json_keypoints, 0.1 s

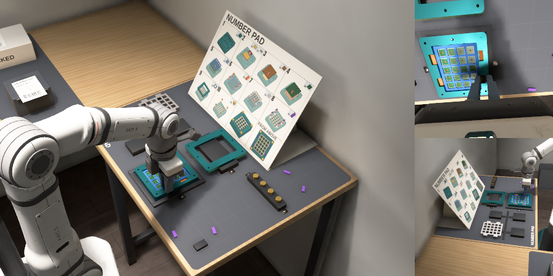R 345 167 35, 1 -1 -100, 21 -98 1, 13. Camera 134 -634 985, 27 67 -69, 93 -38 0
{"arm": {"points": [344.6, 168.5, 154.9, 341.8, 183.5, 34.8, 348.6, 151.2, 35.1]}}

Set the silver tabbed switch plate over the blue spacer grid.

{"arm": {"points": [345.3, 172.7, 172.8, 343.5, 192.5, 52.6, 348.2, 150.4, 53.0]}}
